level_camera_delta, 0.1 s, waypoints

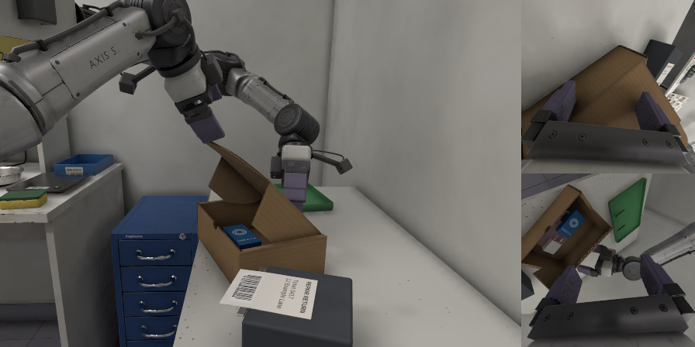R -84 43 585, 34 75 57, -13 -56 82, 93. L 67 210 606, -6 79 -61, -7 -61 -79, 94. Base. Camera 1084, 1 24 97, 100 -3 0

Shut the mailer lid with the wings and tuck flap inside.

R494513497503500494501 L500500500500500499499 B500500500
